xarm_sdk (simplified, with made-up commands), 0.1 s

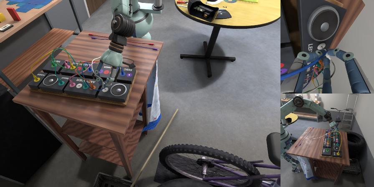R 717 145 948, 61 -24 -76, 74 -17 65, 8, tips 0 -12 144, 10 4 145, -12 5 146. Base. Camera 1146 456 1478, -60 -21 -77, -27 96 -5
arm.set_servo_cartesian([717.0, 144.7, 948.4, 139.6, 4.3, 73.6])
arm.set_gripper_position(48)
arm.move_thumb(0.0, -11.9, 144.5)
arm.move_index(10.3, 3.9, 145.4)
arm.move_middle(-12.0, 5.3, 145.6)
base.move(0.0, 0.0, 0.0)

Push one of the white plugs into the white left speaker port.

arm.set_servo_cartesian([717.0, 144.4, 946.7, 141.1, 3.7, 74.2])
arm.set_gripper_position(0)
arm.move_thumb(0.0, -8.2, 142.9)
arm.move_index(1.8, 1.2, 140.8)
arm.move_middle(-2.7, 1.0, 140.8)
base.move(-0.1, 0.0, 0.0)
